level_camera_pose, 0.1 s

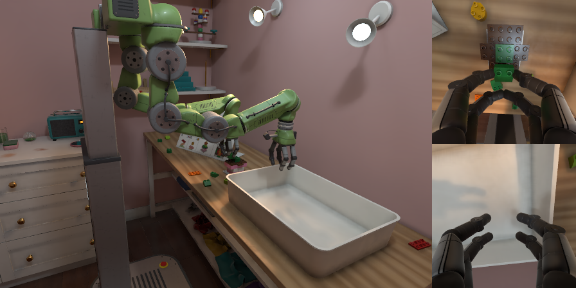R 274 393 980, 0 100 0, -35 0 94, 41, tips 18 -28 147, 18 29 147, -18 28 146, -18 -28 146. L 75 447 1228, 0 100 1, 49 1 -87, 25, tips 18 20 146, 18 -21 146, -18 -5 141, -18 5 141. Base. Camera 562, 1 31 95, 100 -3 0
R569598495500600500465500594041t500500500i500500500m500500500r500500500 L519612557500600501549501413025t500500500i500500500m500500500r500500500 B500500500

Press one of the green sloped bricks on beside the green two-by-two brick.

L519615557500600501549501413010t500472487i500540479m500522487r500478487
